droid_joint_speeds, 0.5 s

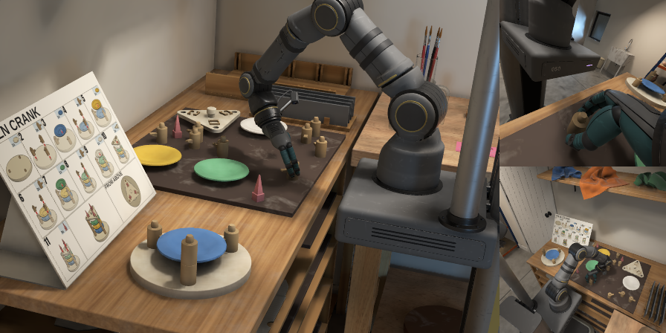R joints 10 42 -15 100 20 83 -139, 326 -90 901, -38 -15 -91, -38 93 0, 39, tips 13 14 104, 18 65 106, 4 65 106. Torso joints 589. Base. Camera -5 1542 1589, 24 -89 -39, -96 -28 6

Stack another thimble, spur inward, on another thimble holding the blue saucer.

[0.00, 0.00, 0.00, 0.00, 0.00, 0.00, 0.00, 0.89, 0.001, 0.019, -0.002, 0.000, -0.016, -0.002, 0.000, -0.011, -0.001, 0.000, 0.000, 0.000, 0.000]
